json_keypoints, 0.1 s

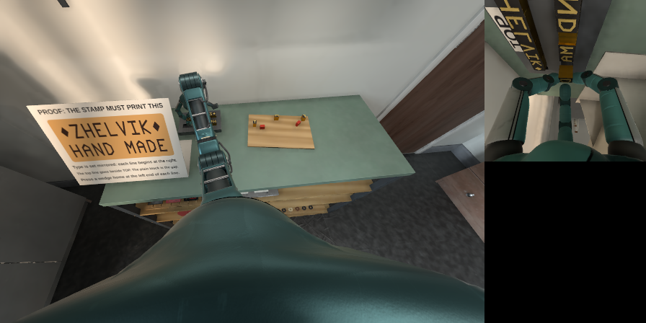R 655 186 71, 7 50 -86, -88 43 17, 13, tips 0 -18 152, 17 10 152, -5 3 147. Base. Camera 97 -7 599, 50 -5 -86, -11 -99 0
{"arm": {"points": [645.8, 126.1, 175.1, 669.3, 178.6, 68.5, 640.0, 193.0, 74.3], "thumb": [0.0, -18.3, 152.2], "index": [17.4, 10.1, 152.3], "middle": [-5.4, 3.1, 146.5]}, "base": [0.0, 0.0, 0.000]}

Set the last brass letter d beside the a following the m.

{"arm": {"points": [646.1, 125.9, 173.4, 663.4, 181.4, 67.9, 645.8, 190.1, 71.5], "thumb": [0.0, -8.4, 148.0], "index": [3.4, 3.0, 146.1], "middle": [-5.7, 3.3, 146.6]}}
